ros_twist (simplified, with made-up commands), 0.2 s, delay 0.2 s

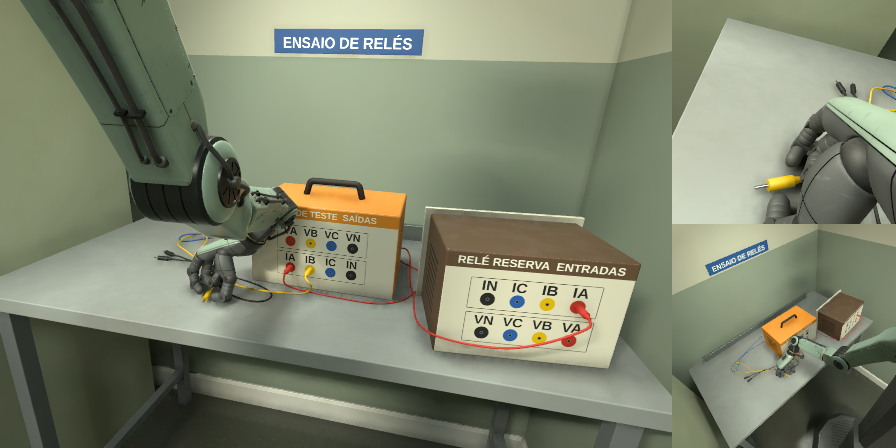R 226 505 847, -27 -16 -95, -51 86 0, 20, tips 22 29 128, 23 84 130, 8 53 90, -13 48 79. Base. Camera 173 -282 1271, 39 87 -31, 92 -40 4

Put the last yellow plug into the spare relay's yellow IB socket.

twist: {linear: {x: 0.000, y: 0.000, z: 0.000}, angular: {x: 0.00, y: 0.00, z: 0.00}}
gripper: {position: 0.015}
thumb: {thumb_x: 0.002, thumb_y: 0.025, thumb_z: -0.001}
index: {index_x: 0.002, index_y: -0.029, index_z: -0.002}
middle: {middle_x: 0.000, middle_y: 0.000, middle_z: 0.000}
ring: {ring_x: 0.000, ring_y: 0.000, ring_z: 0.000}
cmd_vel: {linear: {x: 0.000, y: 0.000}, angular: {z: 0.00}}
